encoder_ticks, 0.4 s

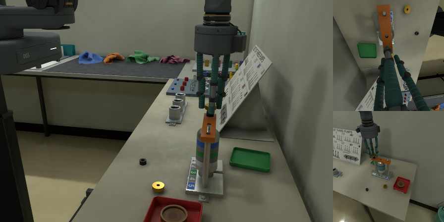R joints -20 26 50 79 -16 60 31, 650 3 184, 0 0 -100, -80 -60 0, 35. Torso joints 864. Base. Camera 658 -694 429, -17 92 -36, 98 18 1
1820,2349,2615,2949,1863,2726,2398,35,864,0,0,2048

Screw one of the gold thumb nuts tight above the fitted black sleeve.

1911,2229,2600,2982,1871,2707,1800,36,864,0,0,2048
